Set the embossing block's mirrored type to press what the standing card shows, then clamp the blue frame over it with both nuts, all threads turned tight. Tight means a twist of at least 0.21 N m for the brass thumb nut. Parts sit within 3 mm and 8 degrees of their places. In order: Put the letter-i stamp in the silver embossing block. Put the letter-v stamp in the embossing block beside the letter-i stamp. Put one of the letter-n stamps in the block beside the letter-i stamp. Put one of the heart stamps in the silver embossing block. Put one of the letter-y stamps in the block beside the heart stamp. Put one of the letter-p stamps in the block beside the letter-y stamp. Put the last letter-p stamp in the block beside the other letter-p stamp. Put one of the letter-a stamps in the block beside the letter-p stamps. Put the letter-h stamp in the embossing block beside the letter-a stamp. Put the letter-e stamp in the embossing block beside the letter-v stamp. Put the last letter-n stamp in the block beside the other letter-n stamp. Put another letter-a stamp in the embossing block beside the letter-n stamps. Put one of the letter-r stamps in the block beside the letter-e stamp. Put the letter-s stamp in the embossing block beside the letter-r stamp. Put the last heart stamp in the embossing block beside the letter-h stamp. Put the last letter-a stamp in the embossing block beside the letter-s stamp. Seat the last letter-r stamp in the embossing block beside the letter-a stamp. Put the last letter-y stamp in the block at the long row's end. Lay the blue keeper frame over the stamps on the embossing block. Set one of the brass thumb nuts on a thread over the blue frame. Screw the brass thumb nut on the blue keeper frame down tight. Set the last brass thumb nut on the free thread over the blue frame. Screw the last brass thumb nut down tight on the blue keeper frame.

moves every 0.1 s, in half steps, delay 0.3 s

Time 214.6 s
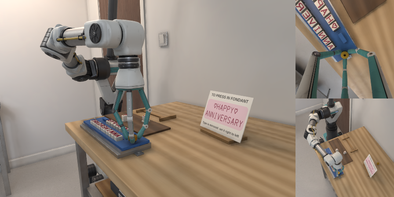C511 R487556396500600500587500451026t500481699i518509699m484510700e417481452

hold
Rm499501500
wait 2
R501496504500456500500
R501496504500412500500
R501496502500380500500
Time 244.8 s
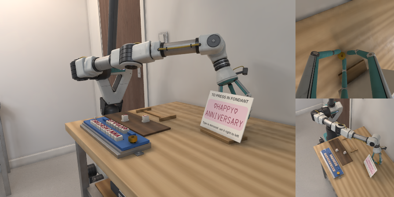C511 R586558436524590464454478414026t500478699i512508698m481509698e482496487

R496486512
R495476523500498500500
R488466544500496500500
R476464566503492501500t500502500i501501501m503497500
R460466586503488501500t500501500
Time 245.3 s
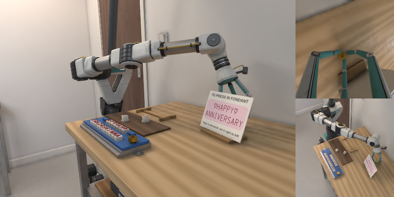C511 R586557437524590464454478414024t500479699i512507698m481510699e481494486

R447470603503484503500i502501501m503498500
R433474612505482502500t500501499m502499499
R423476614505480502500i502501500m501499499e426446458
R407478605505476502500t500501500
R395478594505474502500
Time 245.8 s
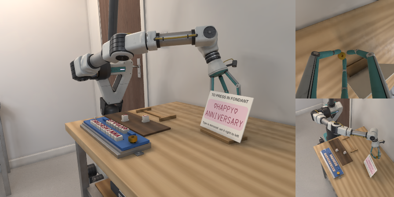C511 R579550453527591467462479410026t500478700i513508699m482510700e468482476

R383480577505470502500t500505499i495498499m506496498
R374484559504470501500
R367486543504468501500t500504499i497498499m505496499
R362488529504468501500t500502499i501500500m502496499
R359490516504470501500t500502500i503501501m501496500
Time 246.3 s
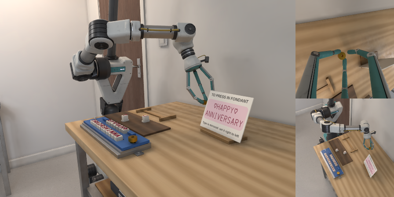C511 R557546475532591475480481404024t500479699i512507698m483511699e446471465

R359492503504470501500t500501500m501497500e348520458
R358492493504470499500i502501501m501498500
R359494486502470499500t500501500
R359498479501470497500i502501500m501499499
R362498474501472497500e333558501
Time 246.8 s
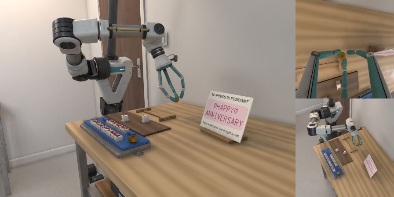C511 R530544479537591484501483401025t500479700i513507698m482510700e421472456

R362498470501472497500i501501500e328562516
R362496470499472496500m501499500e332562534
R364498469499472496500
R364498469499472496500
R364498469500472494500
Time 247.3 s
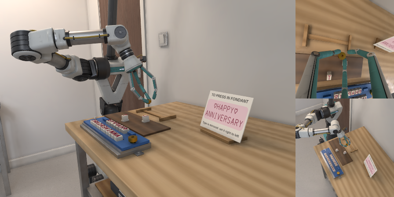C511 R498543475543590494523483404027t500478700i515508699m482511699e382483454

R364500469500472494500
R367500471498474494500
R376502472498476494500
R394512476498480494500
R415522481499482496500
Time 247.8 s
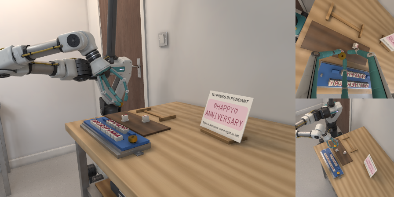C511 R465543467548587505543481412027t500478700i515509699m481511700e341502473

R447528489
R475528496
R494522500498498501500
R501512502
hold
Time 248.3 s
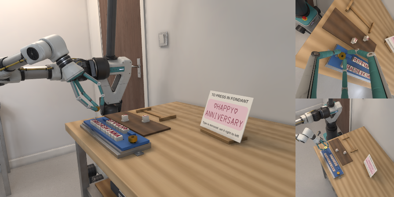C511 R445547462551586510554478419027t500478700i515509699m481511700e329508486

hold
R501498502
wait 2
R501500504
R499502504
R499504504
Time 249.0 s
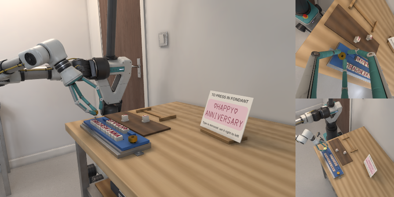C511 R444550462550586510554477419027t500478700i515509699m481511700e328509487

R499504503
R501504502
R501506502
R501506502
R501506504
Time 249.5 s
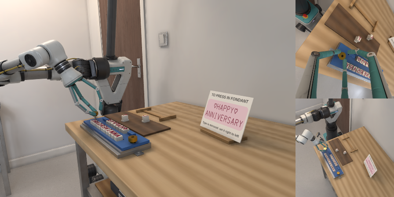C511 R444551462550586510554478419027t500478700i515509699m481511700e327509487

R501504504
R501504504
hold
hold
R501498502
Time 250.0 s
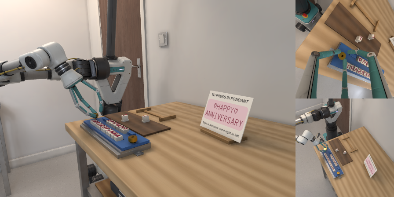C511 R444553462550586510554477419027t500478700i515509699m481511700e327509488

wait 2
Rt500501500
Rt500501500m499500500
Rt500499500i501501500m499501500
Rt500498500i502501500m498501500
Rt500497500i503501500m498501500
Rt500497500i503502500m497502500
Rt500494499i508505500m494503500
hold
Rt500498500
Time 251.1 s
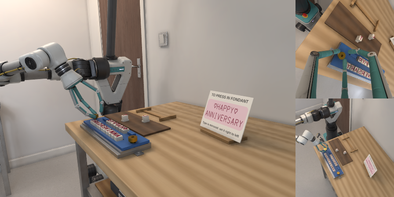C511 R444554462550586510554477419033t500475700i517510699m480512700e327510488

Ri502501501
R501498504499500504500
R501498504497500510500
R503498503494496519500
R503498503490490531500
R506498504484482539500e558466431
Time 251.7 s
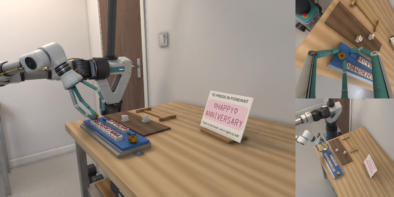C511 R444554462549586510555478419046t500471700i525515700m474514700e328509487

R506500504481474543500
R506500504481466543500
R506502504485458541500
R506502504487456536500t500503499i497498499m503499499
R504500505489460529500t500511497i487492496m513493496e556472461
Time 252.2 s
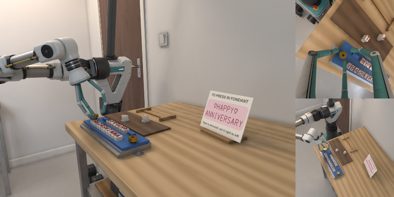C511 R443555462528596506566485427046t500471700i525515700m474514700e338504476

R501498504493470522500t500504500i496498500m504498500
Rt500507499i491495498m508495498
Rt500497502i504502502m496502502
R499498504500498500500t500497501i504502501
R501498502i505503502
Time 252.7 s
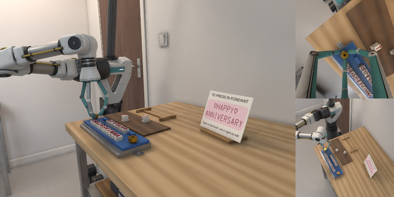C511 R442556462501600500588499452030t500477699i518510698m482511698e354496463

Ri502501500
hold
hold
Rt500503500i498499500m502499500
Rt500505500i496498500m504498500
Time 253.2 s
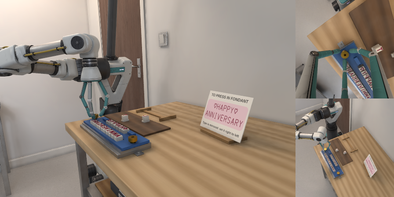C511 R442556462500600500589500454036t500475700i521512699m479512699e354496463

R501496504t500505500m504498500
Rt500505500i496498500m504498500
Rt500504500i496498500m504498500
Rt500502500i499499500m501499500
Rt500505498i494497498m506497498
Rt500510496i489494496m511494496
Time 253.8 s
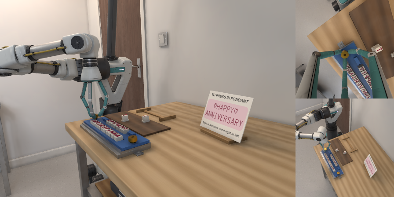C511 R442556462500600500589500454023t500482700i516509699m485509699e355496463

Ri489493496m511493496
R501500502
R503502501498502501500
R501502502500516500500t500507498i492496497m508496497
R501500502500536500500m508495497
R501500502500572500500t500509498i490495497m510494497
R501500504500604500500t500510497i488495496m510493496e497498503
R501500504500624500500i487495496m511492496
R501500502500632500500
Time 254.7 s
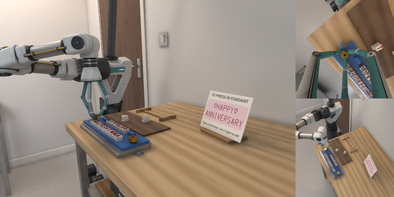C511 R442556462500600500584500446022t500482699i516508699m486509699e354496463

R503500501500634500500e497496503
R503500501500634500500
R501498502500634500500
R501500502500634500500e497498503
R501498502500634500500
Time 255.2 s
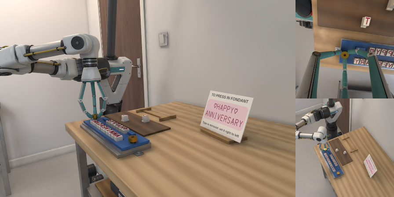C511 R442556462500600500510500401022t500483699i515508698m486509699e355495463

R501498502500634500500
R501498502500634500500e493496505
R501498502500634500500
R501498502500634500500
R501498502500634500500e495496504
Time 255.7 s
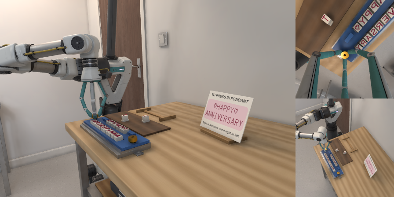C511 R442556462500600500420500440022t500483699i515509698m485509699e354494464

R501498502500634500500t500506499i493497498m508494497
R501498504498634501500i492496498
R501498502500634500500i492497498e497494503
R501498502500634500500
R501498502500634500500
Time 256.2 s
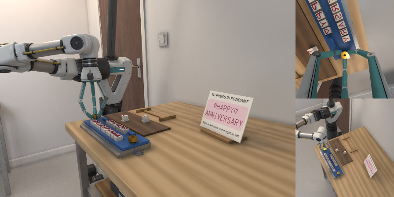C511 R442556462500600501408500538022t500483699i515509699m485509699e354492464

R501498502500634500500e496498501
R501498504500634500500
R501498504500634500500e496494501
R501498504500634500500
R501498502500634500500
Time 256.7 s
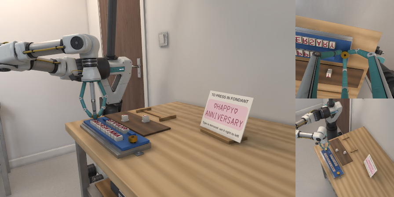C511 R442556462500600500496500600022t500483699i516509699m485509699e354491465

R501498502500634500500
R501498502500630500500t500505498i493497498m506495498
R501498502500604500500t500502499i498499499m502498499
R501498502500572500500t500499500i501500500m499500500
R501496502500540500500t500499500i501501500m499501500
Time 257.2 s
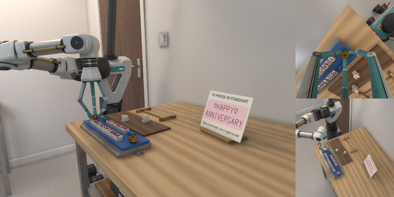C511 R442556462500600500584500555022t500483699i516509699m485509699e354490465

Rt500498500i501502500m498501500
Rt500497500i501502500m498501500
R501498504t500495500i503502500m496502500
hold
R501498504500492500500m497501500
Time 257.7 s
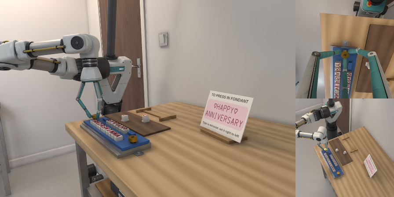C511 R442556462500600500599500514027t500480699i518510699m483510699e354490465

R501498502500454500500
R501498502500412500500
R501498502500384500500
R501498504500374500500
R501498504500372500500
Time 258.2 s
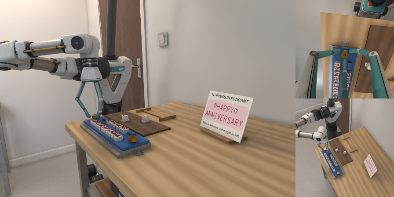C511 R442556462500600500596500530036t500476699i521512699m479512699e354491465

R501498502500370500500
R501496502500370500500
R501498502498370501500
R501498504498370501500e494480506
R501498504500370500500
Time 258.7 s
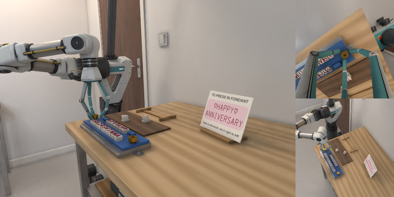C511 R442556462500600500539500592036t500476699i521512699m479512699e354493464

R501496504500370500500
R501498502500370500500e496504501
R501498502500370500500
R501496502500370500500
R501496504500370500500
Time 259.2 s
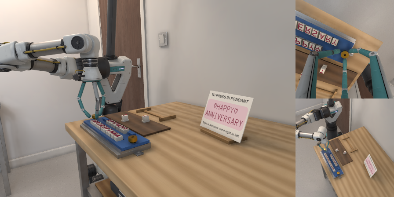C511 R442556462500600500443500582036t500476699i521512699m479512699e354492464

R501498502500370500500e494510500
R501498502500370500500
R501498502499370498500
R501496504500370500500e494504502
R499498504500370500500
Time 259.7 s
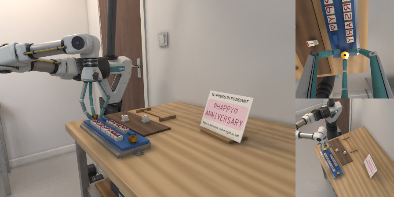C511 R442556462500600500401500486036t500476699i521512699m479512699e355493464

R501498504500370500500
R501498502500370500500
R501498502500372500500e498506501
R501496502500372500500
R501498504500370500500
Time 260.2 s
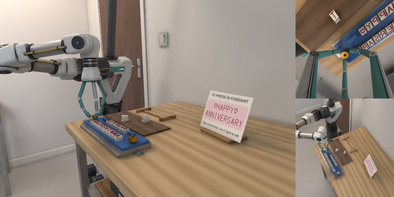C511 R442556462500600500450500413036t500476699i521512699m479512699e355494464

R501498502500370500500t500502500i498499500m502499500
R501498502500370500500t500504500i496498500m504498500e498506501
R501496504500374500500t500504500
R501496504500398500500t500504500i496498500m504498500
R501498504500432500500t500504500i496498500m503498500
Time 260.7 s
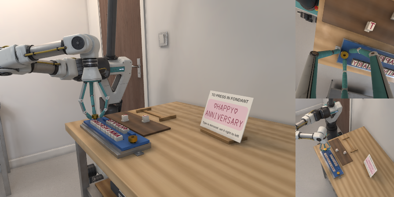C511 R442556462500600500546500411035t500476699i521512699m479512699e355496463

R501498502500474500500t500501500i498499500
R501498502498512501500t500505498i494496498m507496498
R501498502498558501500t500509497i489493496m512494496
R501498502500594500500t500510496i488493495m512493495e493496505
R501498502500618500500i487495495
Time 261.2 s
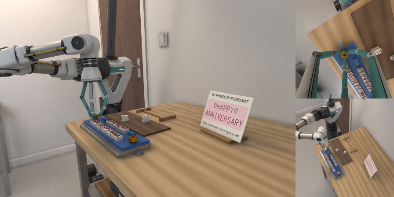C511 R442556462500600500592500460025t500481700i516509699m483509699e355496463

R501496502500626500500
R501496504500628500500t500509498m510492496
R501496504500628500500i487496496e495496504
R501496504500628500500
R501496504500628500500
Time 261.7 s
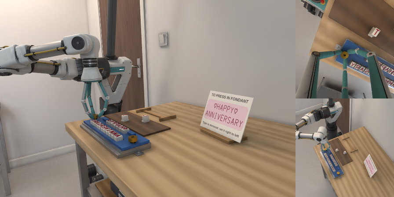C511 R442556462500600500546500411022t500482698i516507699m486509699e355496463

R501498502500628500500e497498503
R501498502500628500500
R501496502498628501500e493494505
R501498504498628501500
R501496504500628500500
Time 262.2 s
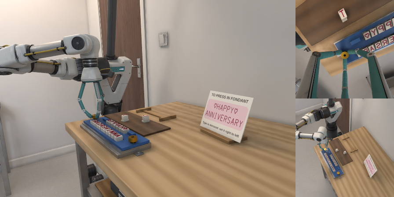C511 R442556462500600501443500418022t500483699i515508699m485509699e355494464

R501498504500628500500m511491496e493494505
R501498502500628500500
R501496504500628500500
R501498504500628500500
R501498504500628500500e495494504
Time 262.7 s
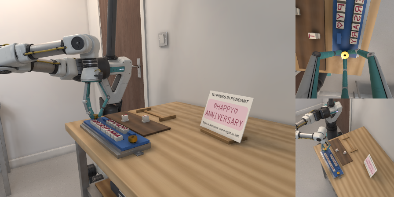C511 R442556462500600500400500503022t500483698i515508699m485510699e354492464

R501498504500628500500
R501496504500628500500
R501498504500628500500
R503498503500628500500t500508498i486496496e496498501
R503498503500628500500
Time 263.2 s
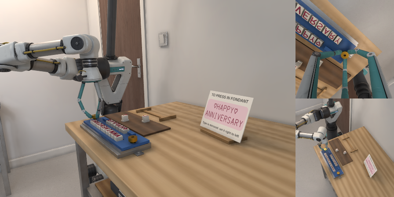C511 R442556462500600500447500585022t500483699i515508699m485509699e354491465

R503496503500628500500
R503498503500628500500
R503498503500628500500
R503498503500626500500
R503498501500620500500
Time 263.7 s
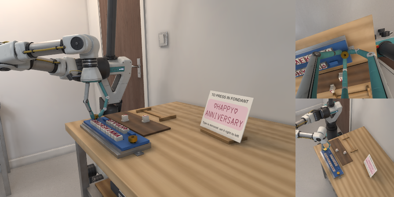C511 R442556462500600500542500591022t500483699i515508699m485509699e354491465

R503498501500584500500
hold
R503496501500514500500
hold
hold
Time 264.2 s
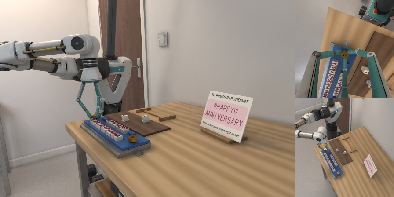C511 R442556462500600500595500533022t500482699i515508699m485509699e354491465

R501498502500514500500t500507498i490498497m508494497
R501498502500526500500t500502499i497499499m503498499
R501498502500524500500t500499500i501500500m499500500
R503498501498514501500t500499500i501501500m499500500
Rt500498500i501502500m498501500e494484508
